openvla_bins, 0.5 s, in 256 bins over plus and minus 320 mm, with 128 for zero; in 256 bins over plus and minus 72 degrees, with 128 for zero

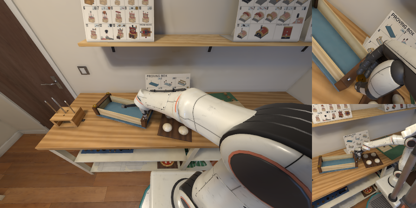R -72 71 751, 1 72 70, -4 -70 72, 19, tips 22 43 177, 34 81 178, 9 84 178, -14 61 79, -31 59 72. Base. Head 0 44. Camera 1615, 0 -72 -69

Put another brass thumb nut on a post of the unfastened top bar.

127 130 129 128 128 128 7 128 128 128 128 128 128 128 128 128 128 128 128 128 128 128 128 128 128 128 128
